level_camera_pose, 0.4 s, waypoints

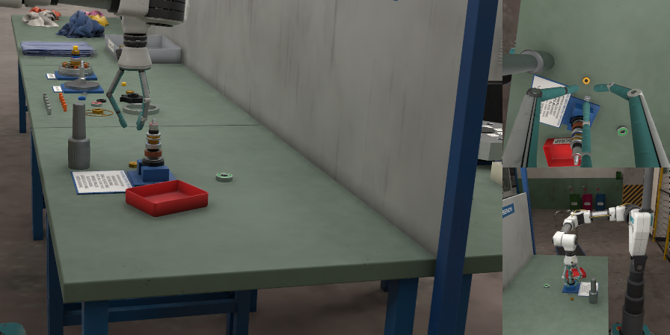R -279 493 2132, 0 100 1, 99 0 13, 36, tips 0 -24 199, 21 12 199, -21 13 199. Base. Camera 610, 1 27 96, 100 -5 0
R430623783500600501599500513036t500500500i500500500m500500500 B500500500

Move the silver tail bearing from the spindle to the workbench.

R438605769500600500598500480036t500501500i500501500
